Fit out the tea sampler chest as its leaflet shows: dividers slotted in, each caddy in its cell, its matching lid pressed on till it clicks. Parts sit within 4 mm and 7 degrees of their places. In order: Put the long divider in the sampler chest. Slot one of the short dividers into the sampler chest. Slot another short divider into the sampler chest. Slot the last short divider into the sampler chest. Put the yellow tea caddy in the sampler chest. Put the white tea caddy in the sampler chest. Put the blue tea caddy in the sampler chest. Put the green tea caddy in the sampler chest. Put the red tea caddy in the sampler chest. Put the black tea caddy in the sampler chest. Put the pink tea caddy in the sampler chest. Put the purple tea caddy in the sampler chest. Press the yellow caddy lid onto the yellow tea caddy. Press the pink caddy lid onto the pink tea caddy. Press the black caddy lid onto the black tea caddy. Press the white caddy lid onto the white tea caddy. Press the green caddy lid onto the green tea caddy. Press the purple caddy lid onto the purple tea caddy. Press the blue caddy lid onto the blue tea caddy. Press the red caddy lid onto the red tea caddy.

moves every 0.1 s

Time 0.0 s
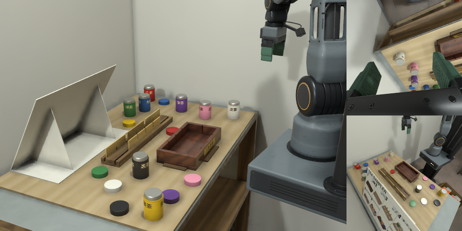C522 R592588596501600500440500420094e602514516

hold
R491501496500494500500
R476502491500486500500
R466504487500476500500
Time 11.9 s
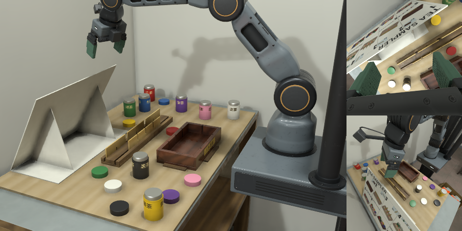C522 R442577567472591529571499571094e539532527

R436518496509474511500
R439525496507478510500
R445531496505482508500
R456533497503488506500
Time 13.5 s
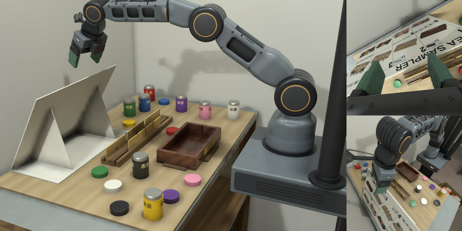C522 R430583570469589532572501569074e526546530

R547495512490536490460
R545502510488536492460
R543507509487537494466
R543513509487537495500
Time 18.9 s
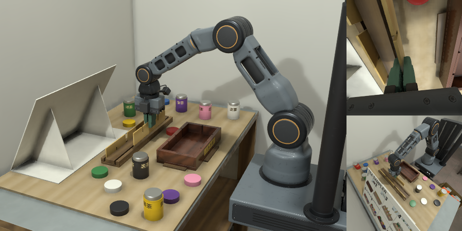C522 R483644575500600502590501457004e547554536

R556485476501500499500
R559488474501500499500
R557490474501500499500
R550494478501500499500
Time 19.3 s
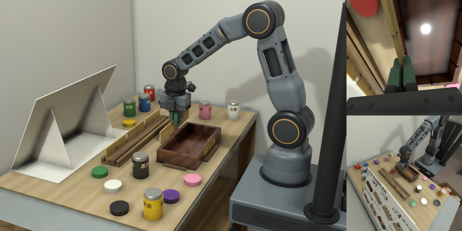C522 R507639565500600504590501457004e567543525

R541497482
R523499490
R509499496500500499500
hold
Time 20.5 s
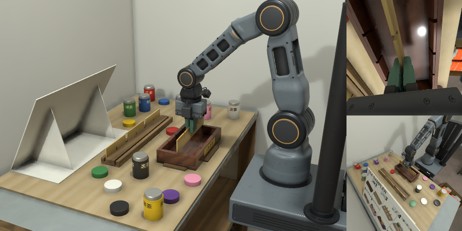C522 R517643560502600504591500457004e572541521

R499503497
R499504498
R500505499
R500507501498500501500
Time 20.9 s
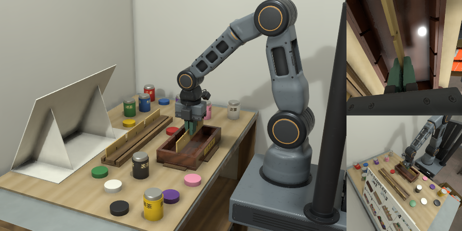C522 R517645559502600504591500458004e571541522

R501509502497500502500
R501512501497500501500
R500513500
R500513500
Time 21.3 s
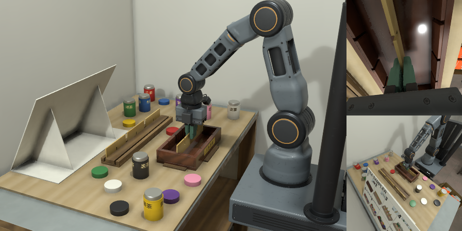C522 R517650560501600501591500458004e568542524

R500511500
R500506501
R500502500
hold
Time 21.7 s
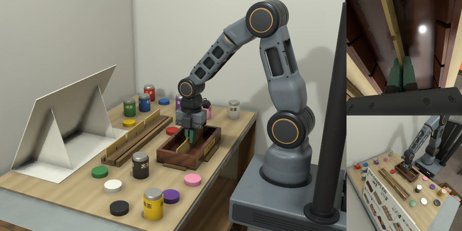C522 R517653560501600501591500458004e566543525

hold
R500500500501500500517
hold
R500500500500500500500
hold
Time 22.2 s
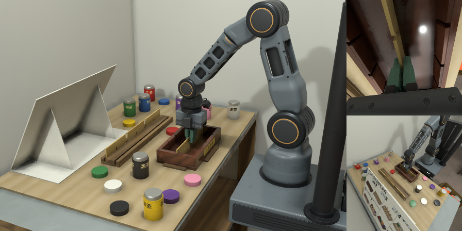C522 R517653559501600501591500458004e567543525

hold
hold
hold
hold
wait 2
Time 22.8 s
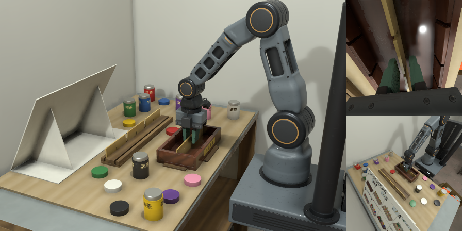C522 R517653559501600501591500458021e567543525

R500489500
R498477502500500500506
R484471512
R468473523
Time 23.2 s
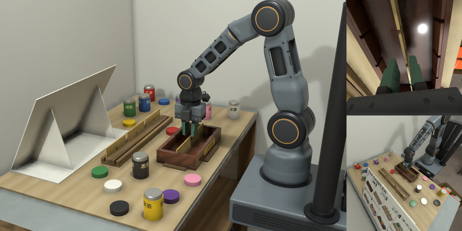C522 R515645561501600501591500458021e569542524

R456481531
R452488533
R450495534
R449499535
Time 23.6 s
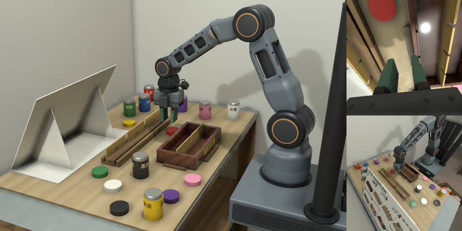C522 R496639575501600501590499457027e556548532

R450502535
R452505533
R458507529
R467508523
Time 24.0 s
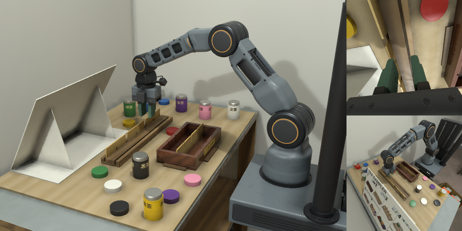C522 R476640589502600501590499457027e541562543

R482506513
hold
hold
hold
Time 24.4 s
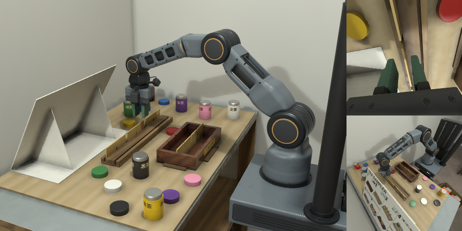C522 R472642592501600501590500457027e538566545

R497510494
R495519489
R496524491
R499521498500500500491
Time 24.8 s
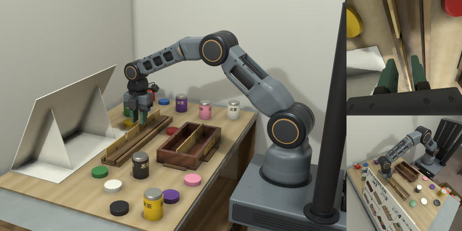C522 R470648589501600501590500457027e536568545

R500517500
R500512500
R500506500
hold
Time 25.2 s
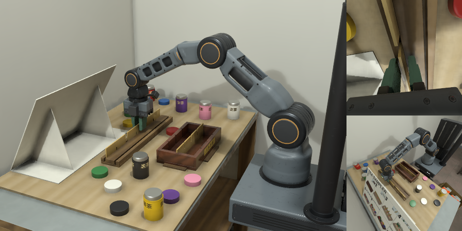C522 R470654589501600501591500457018e535570546

R500500500
R500500500500500501483
hold
hold
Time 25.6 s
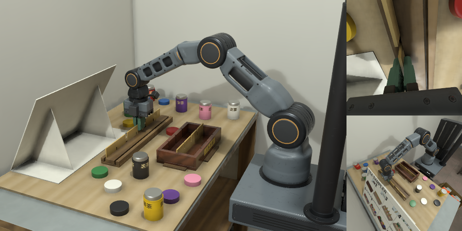C522 R470654589500600501591500458004e535570546

hold
hold
hold
R500488500
R502477499500501500500
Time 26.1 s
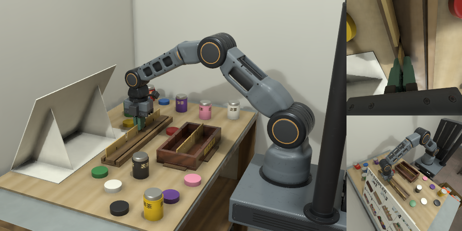C522 R470652589500600501591500457003e535569546

R513475492501511499500
R524480485501522499500
R532485481501529499500
R535488480501533499500
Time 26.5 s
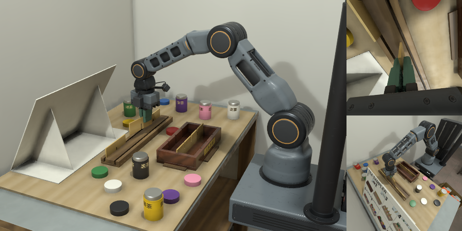C522 R477644585501600503580501440003e543559540

R536491479500535499500
R537492478500536498500
R537493478500535498500
R537493477500535498500
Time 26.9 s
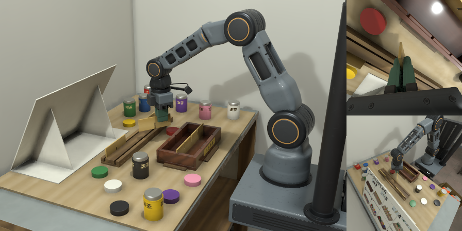C522 R494640575504600503535501406003e554549533

R539494476500535498500
R540494476500535498500
R542495475499535498500
R544495474499534498500
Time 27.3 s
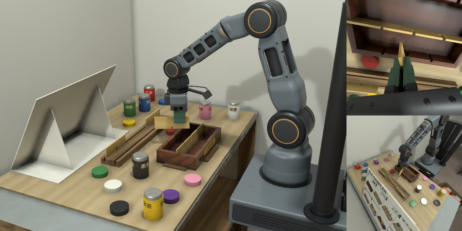C522 R510637565506600501486501401003e567542525

R541496475499527499500
R534497479499518499500
R520499488499509499500
hold
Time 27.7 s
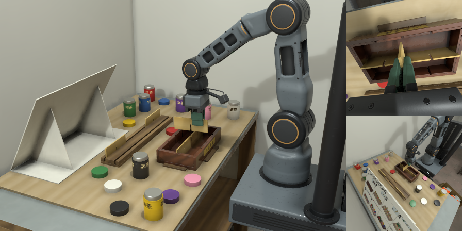C522 R524636556507600498458501409003e579539517

hold
hold
R500507500
R500513500
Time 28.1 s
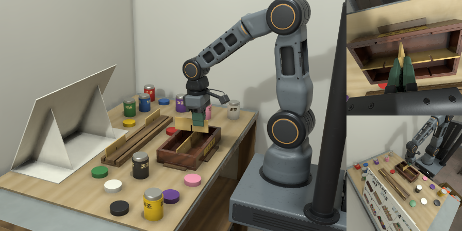C522 R524637556507600498458501409003e578539518

R500514500
R500510500
R500508499
R500506500
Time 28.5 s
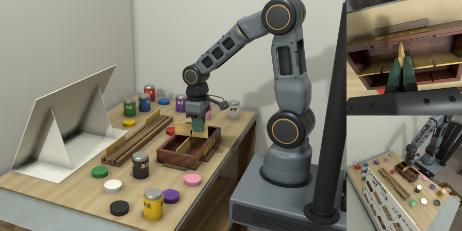C522 R524642556507600498458501409003e576540519

R499504501
R498503501
R498504501
R499506501
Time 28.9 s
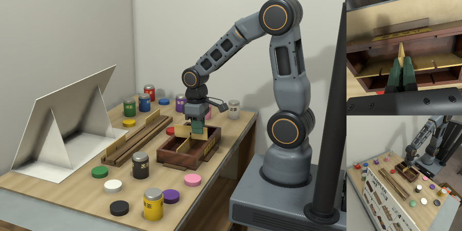C522 R523644556507600498458501409003e574540521

R501508500502500503500
R502510499503500506500
R503513499
R501514500
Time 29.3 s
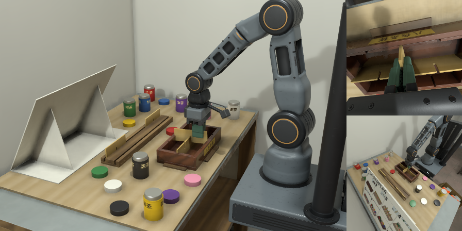C522 R524648556501600500458501409003e574540520

R501514500
R500513500500500499500
R500509500
hold
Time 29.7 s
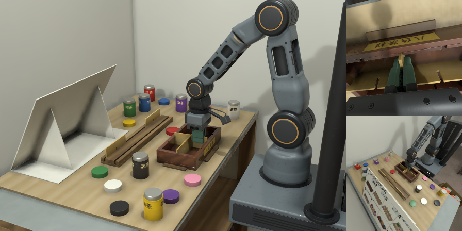C522 R524652556501600501458501409003e572541522

hold
R500500500500500500500
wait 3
R500500500500500500517
hold
hold
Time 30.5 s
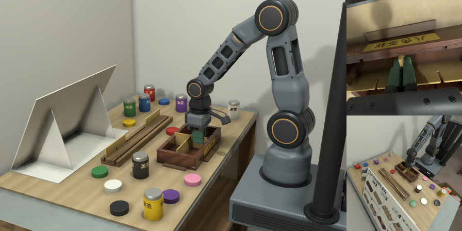C522 R524652556500600501458501409006e572541522

hold
hold
hold
hold
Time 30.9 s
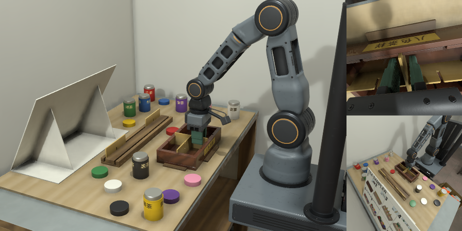C522 R524652556500600501458501409020e572541522

hold
R500489500499500499500
R498478502499502499506
R487473513500513499500
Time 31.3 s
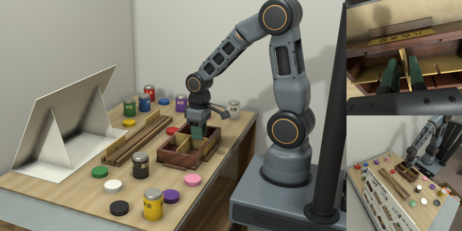C522 R523646557501600501456501410020e574540521

R476476524500524499500
R470484531500532500500
R470490531500534500500
R469494532500535500500
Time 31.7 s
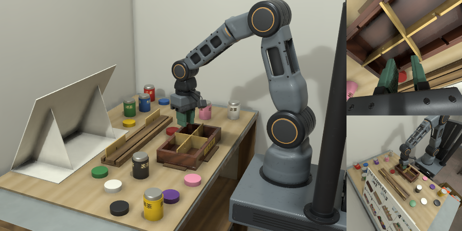C522 R511640569502600500421502439026e568542526

R468496532500535500500
R468498532500535500500
R468499533500535500500
R467501534500535500500
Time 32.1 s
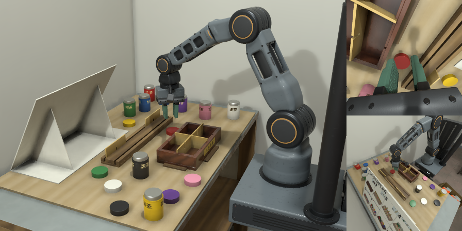C522 R498639583502600499401502486026e557549535

R466502535501535500500
R463503537501534500500
R462505539501533501500
R466507535500525501500
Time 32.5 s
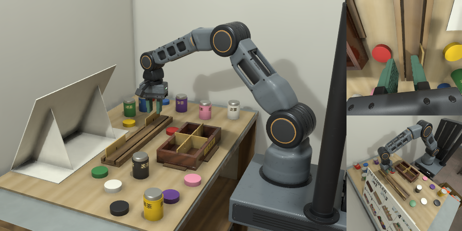C522 R483641599502600499406502534026e545561547

R473507527500516501500
R485505515
R495502506501502500500
hold
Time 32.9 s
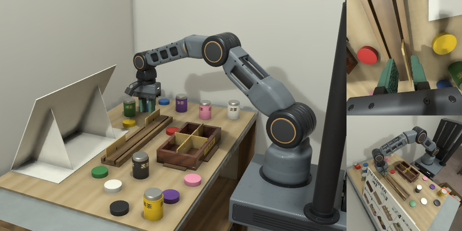C522 R478642605502600499410502543026e539570552

hold
R502509504500500501500
R504517509
R504523508500500501500
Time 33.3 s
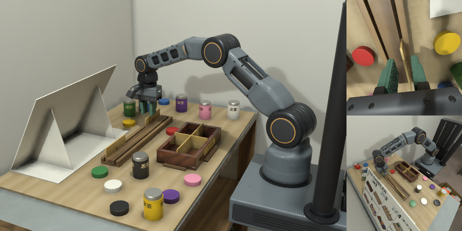C522 R479647607501600499410501543026e539571553

R501521503501500501491
R500516499
R500511500500500500500
R500506500
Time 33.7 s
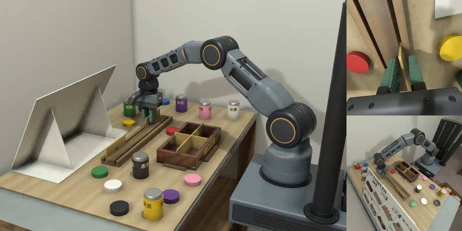C522 R479653607500600499410501543017e538573555

hold
hold
R500500500500500500483
hold
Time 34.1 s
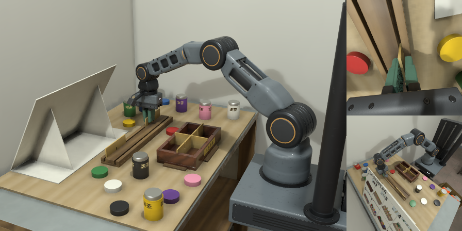C522 R479653607500600499410501543004e538574555

hold
hold
hold
hold
R500488500
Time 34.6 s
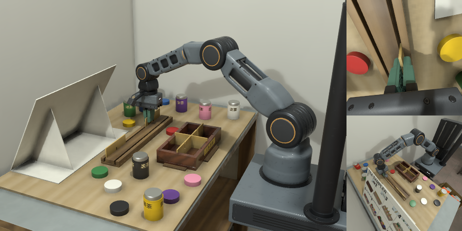C522 R479653607500600499410501543003e538574555

R502476499500501500500
R508467494500509500500
R515467488499518500500
R521472483499527501500
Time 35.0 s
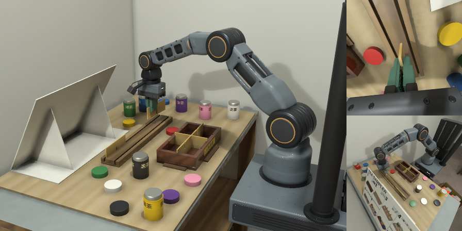C522 R483640604499600499419500558003e542566551

R524480480499532501500
R525487479499535501500
R525491479498535501500
R526493479498535501500
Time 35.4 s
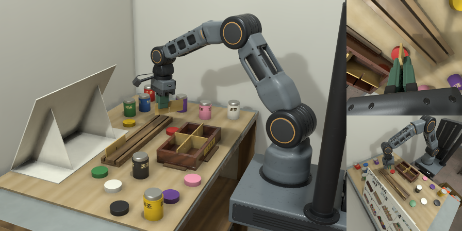C522 R493635595496600498456500590003e552555543

R526495479499535501500
R527497479500535501500
R528499478500535501500
R529501477499535501500
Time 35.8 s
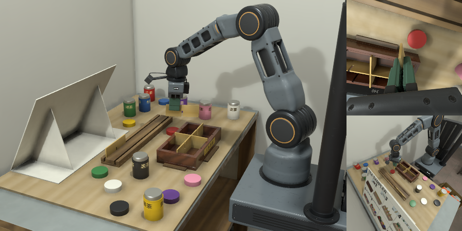C522 R505634586494600501506499600003e562547535

R530502476499534501500
R530505477500528501500
R527507479500520500500
R516506487500511500500
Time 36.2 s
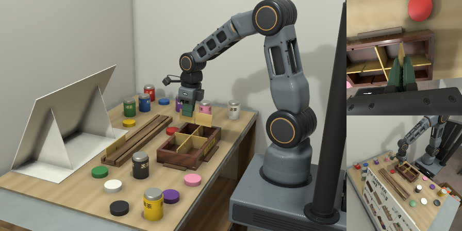C522 R516636576493600503541500591003e571542526

hold
R500500500
hold
R500501500
R500506500
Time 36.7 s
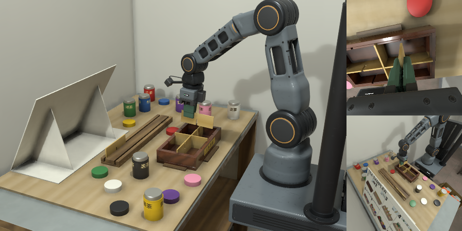C522 R516637576493600504542500591003e572541525

R500512500
R500513500
R500511500
R500508500
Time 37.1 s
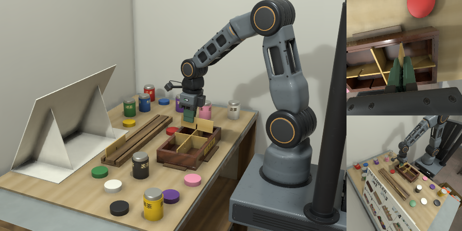C522 R516641576493600503542500591003e570542527

R500506500
R501503499
R503502499
R502503499
